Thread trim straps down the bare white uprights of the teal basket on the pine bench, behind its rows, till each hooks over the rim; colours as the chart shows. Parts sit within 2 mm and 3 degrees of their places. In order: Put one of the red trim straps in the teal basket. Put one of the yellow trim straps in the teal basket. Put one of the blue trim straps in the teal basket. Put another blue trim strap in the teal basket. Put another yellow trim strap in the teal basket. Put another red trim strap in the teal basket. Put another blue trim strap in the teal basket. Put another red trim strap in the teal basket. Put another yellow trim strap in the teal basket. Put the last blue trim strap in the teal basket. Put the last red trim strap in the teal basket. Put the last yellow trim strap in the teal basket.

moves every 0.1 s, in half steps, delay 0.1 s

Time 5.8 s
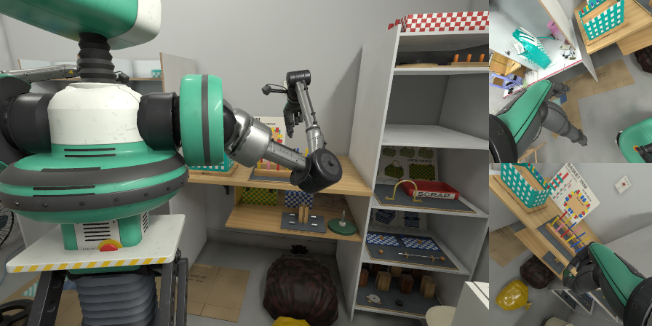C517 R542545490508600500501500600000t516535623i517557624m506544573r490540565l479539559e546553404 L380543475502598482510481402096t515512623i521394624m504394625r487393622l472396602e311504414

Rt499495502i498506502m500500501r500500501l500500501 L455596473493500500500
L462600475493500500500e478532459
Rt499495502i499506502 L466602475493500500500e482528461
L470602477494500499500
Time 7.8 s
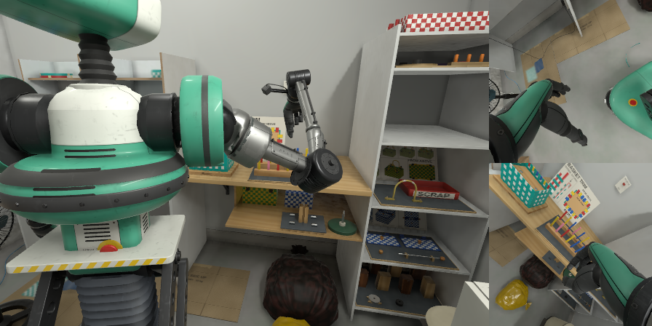C517 R542544490508600500501500600006t515531625i516562625m506544574r490540566l479539560e546553405 L344642425504590456509456411096t515512623i521394624m504394625r487393622l472396602e300528381

L467562419493500500500
L468558422
L472550434496500500500
L479538450496500500500
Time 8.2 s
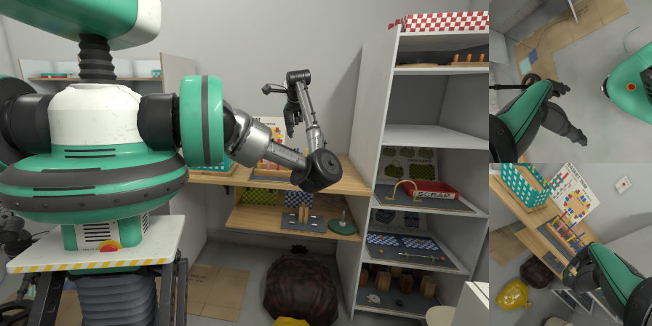C517 R542544490508600500501500600006t515531625i516562625m506544574r490540566l479539560e546553405 L337655407504588452508452413096t515512623i521394624m504394625r487393622l472396602e300530379

L487522471
hold
hold
hold
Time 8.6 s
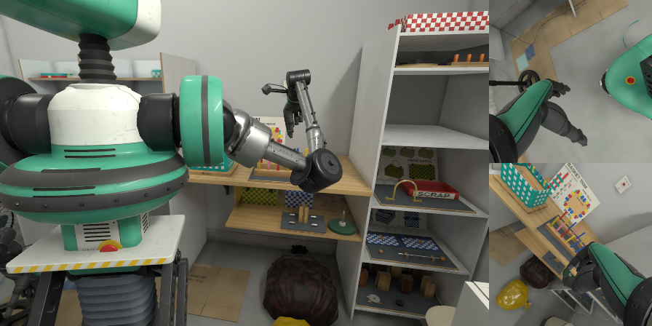C517 R542544490508600500501500600006t515531625i516562625m506544574r490540566l479539560e546553405 L335660402504587450508450414096t515512623i521394624m504394625r487393622l472396602e300532379

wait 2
B502500500
B507501499
B513502498
B519503497
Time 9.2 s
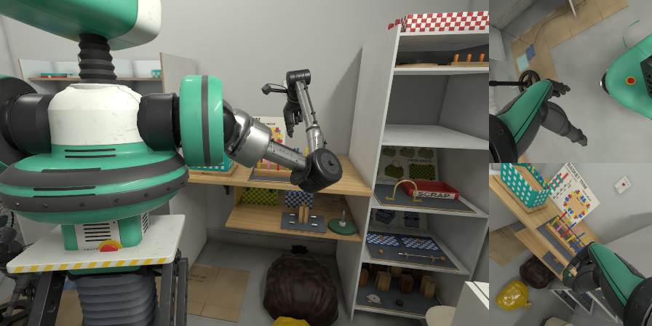C517 R542544490508600500501500600006t515531625i516562625m506544574r490540566l479539560e545553406 L335659403504587451508451413096t515512623i521394624m504394625r487393622l472396602e300532381

R499502506 B524504497
B529505497
L500500500 B533506496
B537506495
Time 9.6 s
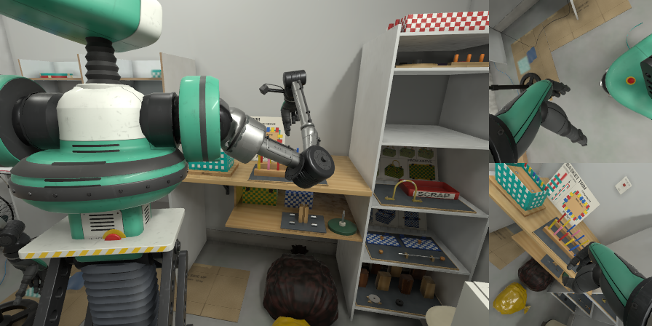C517 R541544500508600500502500600006t515531625i516562625m506544574r490540566l479539560e543553414 L332659414504587451507450413096t515512623i521394624m504394625r487393622l472396602e297532391

B540506494
B543507494
B545507494
B546507494
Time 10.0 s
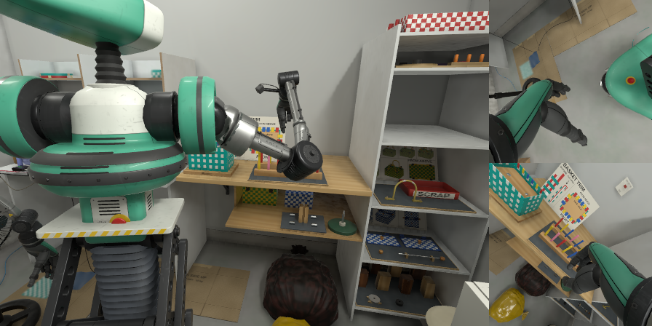C517 R539544512508600500503500600006t515531625i516562625m506544574r490540566l479539560e539553429 L329659430503587451506450413096t515512623i521394624m504394625r487393622l472396602e293532410

B546507494
B546507494
B544507495
B542507495
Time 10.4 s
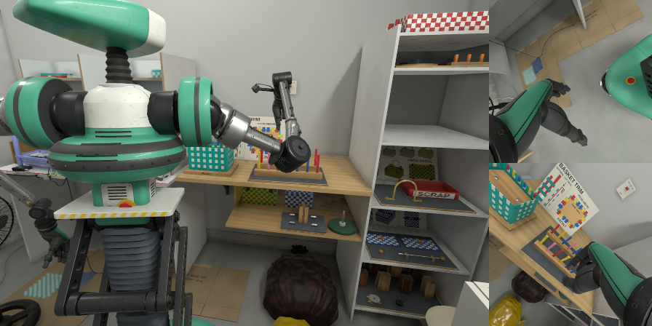C517 R536544532508600500505500600006t515531625i516562625m506544574r490540566l479539560e535553447 L325660454502587450504450413096t515512623i521394624m504394625r487393622l472396602e289532432

B539506495
B536506495
B532505496
B527504496
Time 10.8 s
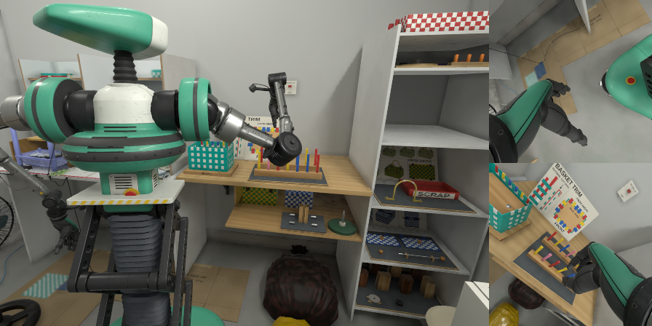C517 R534545548508600499507500600006t515531625i516562625m506544574r490540566l479539560e532553462 L321660472501587450503450413096t515512623i521394624m504394625r487393622l472396602e285532451

B522504497
B516503498
B510502499
B505501499
